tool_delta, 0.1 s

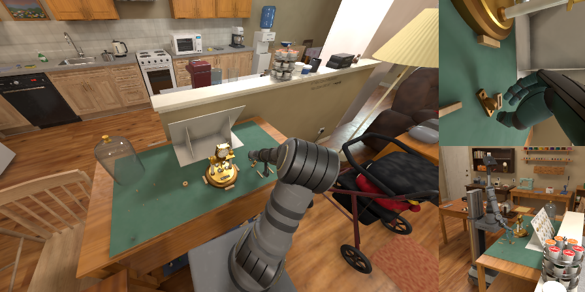R 199 596 537, 32 85 42, -79 0 61, 20, tips 13 23 104, 20 56 105, 6 56 105. Base. Camera 659, 0 68 73, 100 0 0

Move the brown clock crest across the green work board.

R507502516500500499499t500500501i500500500m500500500 B500500500
